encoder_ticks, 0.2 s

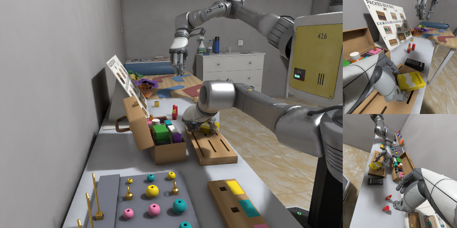R joints 120 99 -117 130 120 -42 -20, 504 -311 203, 0 0 -100, 50 86 0, 30, tips 15 27 134, 25 74 135, 7 74 135, -11 43 71. L joints 55 48 -68 127 64 -43 58, 479 -36 42, -42 -41 -81, -72 69 3, 33, tips 13 -16 134, 16 -83 136, 7 -47 80, -11 -43 72. Torso joints 626. Base. Camera 698 730 354, -13 -94 -31, -99 15 -3
3418,3169,721,3524,3413,1571,1816,30,15,27,134,25,74,135,7,74,135,-11,43,71,2679,2597,1277,3493,2772,1554,2703,33,13,-16,134,16,-83,136,7,-47,80,-11,-43,72,626,0,0,2048

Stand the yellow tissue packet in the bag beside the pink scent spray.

3418,3169,721,3524,3413,1571,1816,30,14,28,134,25,74,135,7,74,135,-11,43,71,2679,2597,1277,3493,2772,1554,2703,16,13,-17,134,16,-79,135,7,-47,80,-11,-43,71,626,0,0,2048
